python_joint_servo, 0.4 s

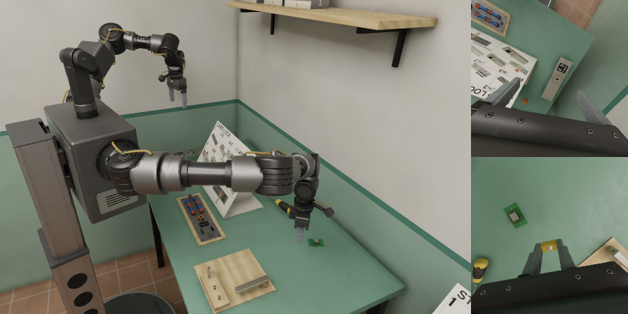R joints 99 50 -120 80 -69 10 -8, 552 -474 92, 0 0 -100, -79 -62 0, 29. L joints 138 31 -134 92 -74 39 141, 539 335 364, 0 0 -100, 0 100 0, 110. Torso joints 742. Base. Camera -161 -1008 874, 54 69 -48, 79 -62 1
right.servo_j([1.734, 0.867, -2.090, 1.389, -1.202, 0.168, -0.139])
right.gripper.move(0.029)
left.servo_j([2.411, 0.545, -2.333, 1.613, -1.300, 0.680, 2.456])
left.gripper.move(0.110)
torso.move(0.742)
base.move(0.000, 0.000, 0.000)

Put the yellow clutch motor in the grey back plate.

right.servo_j([1.775, 0.842, -2.099, 1.821, -1.174, 0.040, -0.340])
right.gripper.move(0.000)
left.servo_j([2.411, 0.545, -2.334, 1.611, -1.300, 0.681, 2.454])
